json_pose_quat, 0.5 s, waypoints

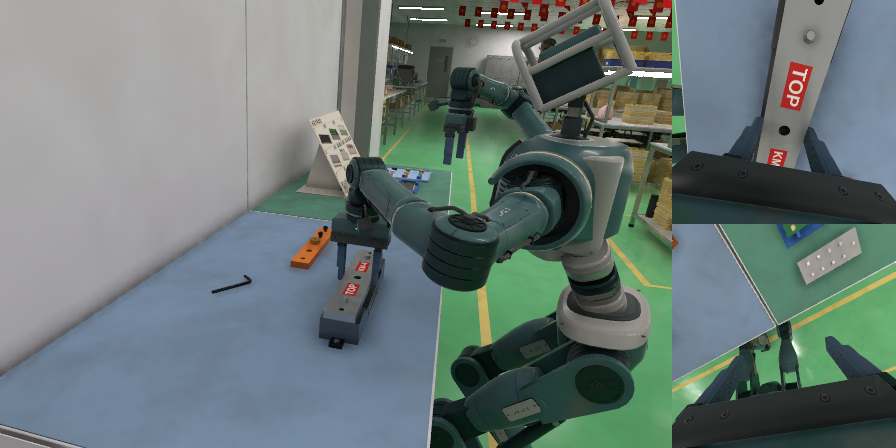R 317 -178 226, 0 0 -100, 0 -100 0, 110. L 334 350 60, 1 1 -100, 96 27 1, 56. Base. Camera -30 1109 458, 46 -83 -33, -86 -50 5
{"right": {"position": [0.317, -0.178, 0.226], "rotation": [0.000, -1.000, 0.000, 0.000], "gripper": 0.110}, "left": {"position": [0.334, 0.350, 0.060], "rotation": [0.000, -0.605, -0.796, -0.006], "gripper": 0.056}, "base": [0.000, 0.000, 0.000]}

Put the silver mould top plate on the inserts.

{"right": {"position": [0.317, -0.178, 0.227]}, "left": {"position": [0.334, 0.350, 0.059], "gripper": 0.067}}
